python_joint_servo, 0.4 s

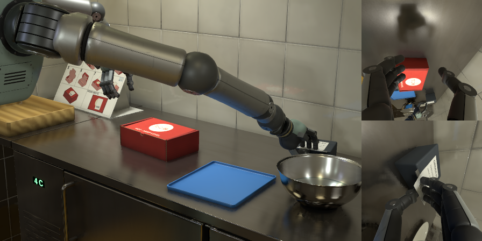R joints 68 49 -95 53 -9 -8 97, 814 -509 84, 81 -9 -57, 57 -5 82, 0, tips 0 -9 145, 23 6 146, 0 7 147, -23 9 147. L joints 100 27 -121 57 -54 31 -52, 721 219 170, 13 -30 -94, 99 -1 14, 72, tips 0 46 145, 23 -44 146, 0 -44 146, -23 -43 146. Torso joints 821. Base. Camera -647 -1256 632, 73 63 -28, 65 -76 0
right.servo_j([1.185, 0.857, -1.660, 0.921, -0.162, -0.143, 1.692])
right.gripper.move(0.000)
right.move_thumb(0.000, -0.009, 0.145)
right.move_index(0.023, 0.006, 0.146)
right.move_middle(0.000, 0.007, 0.147)
right.move_ring(-0.023, 0.009, 0.147)
left.servo_j([1.751, 0.467, -2.105, 1.001, -0.944, 0.550, -0.914])
left.gripper.move(0.072)
left.move_thumb(0.000, 0.046, 0.145)
left.move_index(0.023, -0.044, 0.146)
left.move_middle(0.000, -0.044, 0.146)
left.move_ring(-0.023, -0.043, 0.146)
torso.move(0.821)
base.move(0.000, 0.000, 0.000)

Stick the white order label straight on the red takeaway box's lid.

right.servo_j([1.207, 0.886, -1.649, 0.970, -0.195, -0.161, 1.690])
right.gripper.move(0.001)
right.move_thumb(0.000, 0.000, 0.140)
right.move_index(0.023, 0.003, 0.145)
right.move_middle(0.000, 0.001, 0.144)
right.move_ring(-0.023, 0.002, 0.144)
left.servo_j([1.751, 0.469, -2.104, 1.004, -0.944, 0.548, -0.913])
left.move_thumb(0.000, 0.045, 0.145)
left.move_ring(-0.023, -0.044, 0.146)
